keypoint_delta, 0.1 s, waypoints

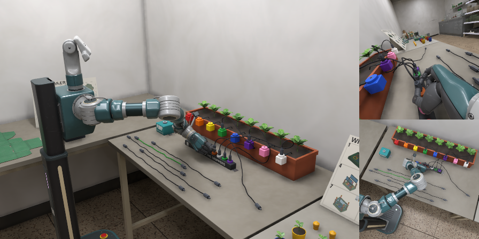R 152 787 1628, 80 60 0, 7 -9 -99, 3, tips 20 34 106, 19 59 108, 7 46 63, -10 43 56, -22 42 50. Base. Camera 836, -1 35 94, 100 4 0

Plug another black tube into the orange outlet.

R499503499500501498499502507t502526481i505476483m500500499r500500499l501499500 B500500500
